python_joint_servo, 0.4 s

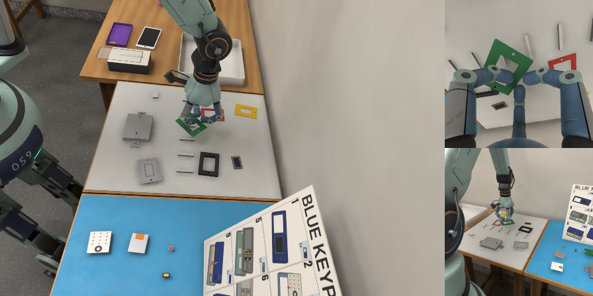R joints -28 35 99 -6 41 -28, 426 241 58, -3 -2 -100, 49 87 -3, 15, tips 0 -17 133, 12 8 132, -12 8 131. Torso joints 263. Base. Camera 563 -304 638, -6 63 -77, 95 27 15
arm.servo_j([-0.492, 0.611, 1.732, -0.108, 0.707, -0.484])
arm.gripper.move(0.015)
arm.move_thumb(0.000, -0.017, 0.133)
arm.move_index(0.012, 0.008, 0.132)
arm.move_middle(-0.012, 0.008, 0.131)
torso.move(0.263)
base.move(0.000, 0.000, 0.000)

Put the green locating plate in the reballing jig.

arm.servo_j([-0.509, 0.492, 2.000, -0.121, 0.579, -0.044])
arm.gripper.move(0.011)
arm.move_thumb(0.000, -0.014, 0.131)
arm.move_index(0.011, 0.006, 0.131)
arm.move_middle(-0.012, 0.006, 0.131)
